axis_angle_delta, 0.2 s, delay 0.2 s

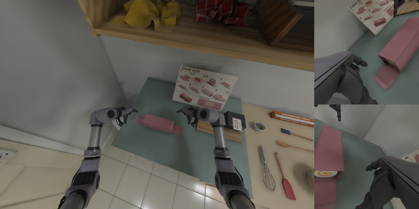R 570 -194 92, 4 4 -100, 81 58 5, 72, tips 16 -13 123, 26 105 125, 5 44 74, -11 40 66, -27 38 60. L 572 192 94, 4 -4 -100, -81 58 -5, 72, tips 15 12 123, 26 -105 125, 5 -44 74, -11 -40 66, -27 -38 59. Base. Head 0 57. Camera 230 0 786, 54 0 -84, 0 -100 0

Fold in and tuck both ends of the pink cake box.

right position: 0.0 0.0 0.0; rotation: -0.85 0.52 0.07 0.2; gripper: 7.2; thumb: 0.0 0.0 0.0; index: 0.0 0.0 0.0; middle: 0.0 -0.1 0.0; ring: 0.0 -0.1 0.0; little: 0.0 0.0 0.0
left position: 0.0 0.0 0.0; rotation: -0.89 -0.44 0.13 0.1; gripper: 7.1; thumb: 0.0 0.0 0.0; index: 0.0 0.0 0.0; middle: 0.0 0.0 0.0; ring: 0.0 0.0 0.0; little: 0.0 0.0 0.0
base: 0.7 7.0 -6.9
head: 0.0 0.1
